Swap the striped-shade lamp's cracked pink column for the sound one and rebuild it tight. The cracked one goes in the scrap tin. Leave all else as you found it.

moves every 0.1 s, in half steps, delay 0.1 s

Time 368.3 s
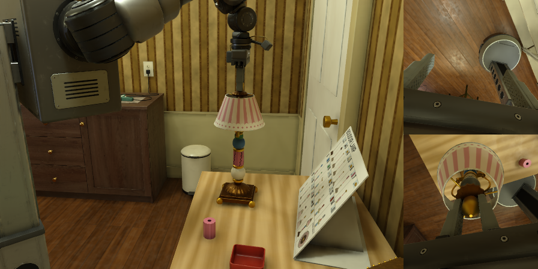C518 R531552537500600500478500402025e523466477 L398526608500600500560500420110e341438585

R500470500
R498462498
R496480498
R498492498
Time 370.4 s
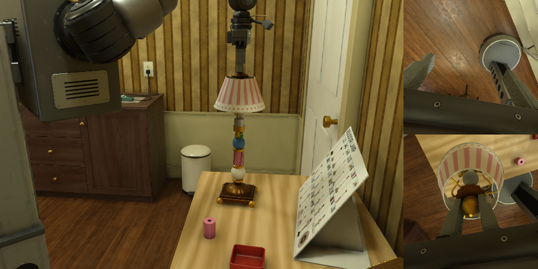C518 R531535537500600500478500402024e518456476 L398526608500600500560500420110e341438585

R499426478500514498500e471446476
R502448454500520500500e500458456
R505464432500522502500e519458432
R510484406500528500500e536464406
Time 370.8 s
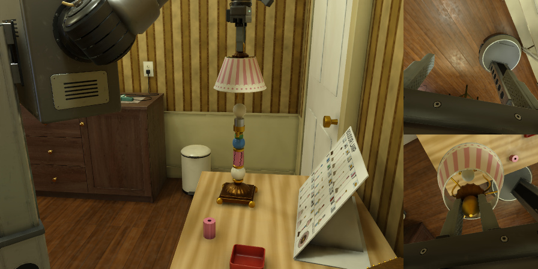C518 R531519532500600500469500405024e514444468 L397526609500600500560500420110e341438585

R510498386500532500500e551474387
R510516376500534500500e559494381
R511524378500534502500e557506384
R513536381498534502500
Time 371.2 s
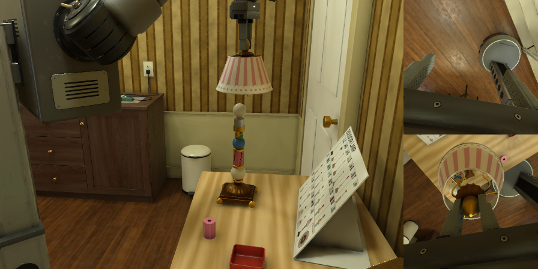C518 R532519514501600500452501412024e521440451 L398526608500600500560500420110e341438585

R517542385498534502500
R516550389498534500500
R518552389500534500500
R520556390500534500500e531538401
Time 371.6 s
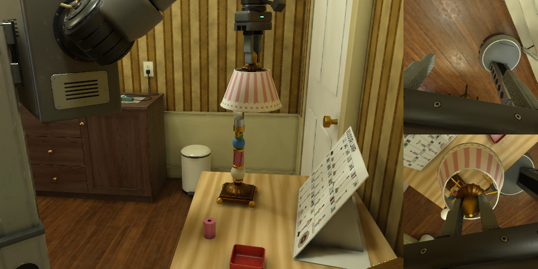C518 R536528488500600500431500427024e533447425 L398526608500600500560500420110e341438585

R522560392498534502500e526542405
R521564396498534500500e521546410
R523566400498534500500e518550409
R524568402500534500500
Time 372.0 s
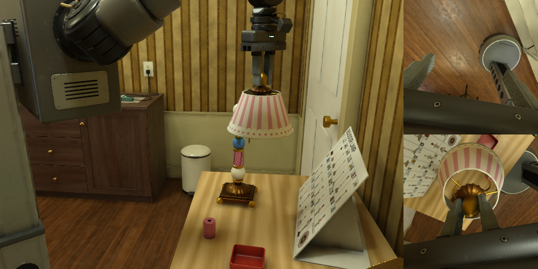C518 R540541467500600499416500445024e537456406 L398526608500600500560500420110e341438585

R526570405500534500500
R528576405498534500500
R530578407498534500500
R531580413500534500500
